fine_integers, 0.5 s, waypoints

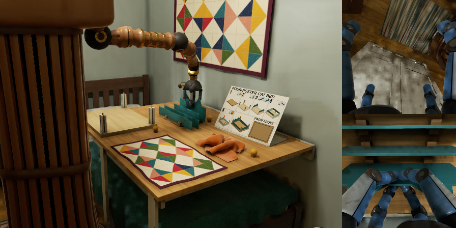R 557 -858 110, 0 0 -100, 90 -43 0, 5, tips 0 -11 177, 11 -1 176, -2 13 177, -13 3 177. L 664 327 39, 0 0 -100, 0 -100 0, 195, tips 0 110 179, 110 0 179, 0 -110 179, -110 0 179. Base. Camera -1393 -290 645, 94 -20 -29, -20 -98 2
55737,-85769,10950,26581,16727,-5,503,0,-1130,17734,1084,-114,17641,-204,1333,17725,-1286,270,17738,66414,32737,3943,-31402,2,-7,19540,0,10973,17884,10980,1,17880,0,-10981,17880,-10983,1,17879,0,0,0

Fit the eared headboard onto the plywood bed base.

55777,-84908,16212,26570,16768,2,0,0,1074,16262,-1718,185,15540,189,-1863,15330,1916,-523,15337,66389,32747,3953,-31419,8,-31,19540,0,10973,17884,10980,1,17880,0,-10981,17880,-10984,1,17878,-10,-5,2
